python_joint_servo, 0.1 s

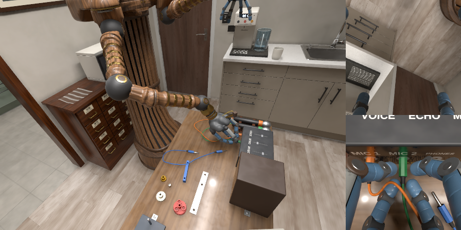R joints 42 74 -117 94 26 -43 -151, 819 -144 54, 64 17 -75, -34 -82 -47, 26, tips 0 -27 179, 28 0 179, 2 19 182, -17 -3 180. L joints -16 108 74 113 -113 -97 -10, 469 568 528, 0 0 -100, 0 -100 0, 195, tips 0 110 179, 110 0 179, 0 -110 179, -110 0 179. Torso joints 420. Base. Camera 985 -786 754, -53 56 -63, 77 63 -10
right.servo_j([0.730, 1.287, -2.044, 1.649, 0.445, -0.758, -2.639])
right.gripper.move(0.026)
right.move_thumb(0.000, -0.027, 0.179)
right.move_index(0.028, 0.000, 0.179)
right.move_middle(0.002, 0.019, 0.182)
right.move_ring(-0.017, -0.003, 0.180)
left.servo_j([-0.285, 1.882, 1.292, 1.966, -1.964, -1.696, -0.179])
left.gripper.move(0.195)
left.move_thumb(0.000, 0.110, 0.179)
left.move_index(0.110, 0.000, 0.179)
left.move_middle(0.000, -0.110, 0.179)
left.move_ring(-0.110, 0.000, 0.179)
torso.move(0.420)
base.move(0.000, 0.000, 0.000)

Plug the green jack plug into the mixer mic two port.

right.servo_j([0.729, 1.287, -2.044, 1.648, 0.447, -0.757, -2.640])
right.gripper.move(0.031)
right.move_middle(0.001, 0.024, 0.182)
right.move_ring(-0.023, -0.001, 0.180)
left.servo_j([-0.285, 1.882, 1.292, 1.965, -1.964, -1.696, -0.178])
